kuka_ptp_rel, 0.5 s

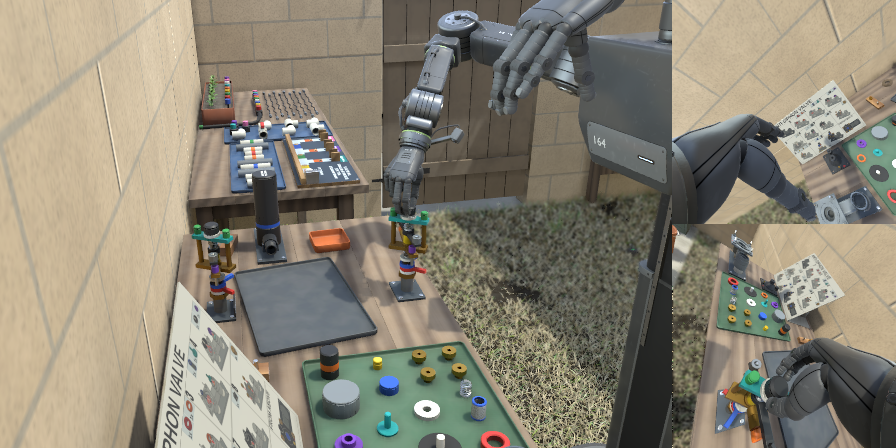R joints 116 68 -133 126 73 -35 22, 442 -209 1050, -2 -2 -100, 74 67 -3, 30, tips 12 18 105, 20 60 105, 5 60 105, -8 34 53, -18 34 48. L joints 153 52 -131 84 108 -72 24, 542 339 1389, 0 0 -100, -100 0 0, 81, tips 13 10 103, 18 -89 104, 3 -90 105, -11 -90 102, -24 -88 86. Torso joints 836. Base. Camera 904 849 1522, -26 -88 -40, -96 29 -3

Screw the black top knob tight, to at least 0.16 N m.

R: PTP_REL {A1 -19.24, A2 -7.76, A3 23.20, A4 -20.64, A5 39.33, A6 -30.97, A7 -77.42}
R: GRIP(29.2)
R: SET_ring({ring_x 0.0, ring_y 0.2, ring_z 1.0})
R: SET_little({little_x -0.5, little_y -0.1, little_z 2.1})
L: PTP_REL {A1 0.06, A2 -0.03, A3 0.05, A4 -0.21, A5 0.11, A6 -0.15, A7 -0.17}
SET_torso({t1 -1.3})
